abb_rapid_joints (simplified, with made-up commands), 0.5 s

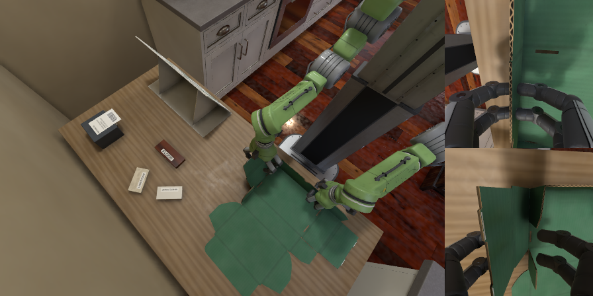R joints 4 -22 60 60 53 -121 -49, 459 -177 896, 1 19 -98, 3 98 19, 47, tips 18 -31 131, 18 31 131, -18 31 131, -18 -31 131. L joints -17 -17 43 67 52 -122 -121, 390 54 838, -15 -14 -98, 99 -3 -15, 0, tips 18 4 129, 18 -11 130, -18 -12 130, -18 3 127. Torso joints 816. Base. Camera 767 -116 1625, -31 -27 -91, -69 73 2
T_ROB_R: MoveAbsJ [3.9,-21.9,59.7,60.4,52.5,-121.4,-49.0], v10, fine, tool0;
T_ROB_R: g_MoveTo 46.5;
T_ROB_R: Set_thumb [18.4,-31.1,131.0];
T_ROB_R: Set_index [18.4,31.4,131.1];
T_ROB_R: Set_middle [-18.4,31.4,130.5];
T_ROB_R: Set_ring [-18.4,-31.3,130.8];
T_ROB_L: MoveAbsJ [-17.3,-17.1,43.0,66.8,52.4,-122.1,-120.5], v10, fine, tool0;
T_ROB_L: g_MoveTo 0.0;
T_ROB_L: Set_thumb [18.2,3.6,128.9];
T_ROB_L: Set_index [18.4,-10.7,129.9];
T_ROB_L: Set_middle [-18.4,-11.7,130.4];
T_ROB_L: Set_ring [-18.4,3.1,127.1];
Set_torso [815.8];
Set_base [0.0,0.0,0.0];

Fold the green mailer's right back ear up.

T_ROB_R: MoveAbsJ [-6.3,-24.8,72.3,58.5,56.7,-131.9,-31.8], v200, fine, tool0;
T_ROB_R: Set_thumb [18.4,-30.6,131.0];
T_ROB_R: Set_index [18.4,31.5,131.2];
T_ROB_R: Set_middle [-18.4,31.6,130.5];
T_ROB_R: Set_ring [-18.4,-30.7,130.6];
T_ROB_L: MoveAbsJ [-17.3,-16.8,42.8,66.3,52.5,-122.1,-120.6], v10, fine, tool0;
T_ROB_L: Set_thumb [18.3,-8.3,119.1];
T_ROB_L: Set_index [18.4,13.2,114.2];
T_ROB_L: Set_middle [-18.4,10.7,116.6];
T_ROB_L: Set_ring [-18.4,-22.0,101.1];
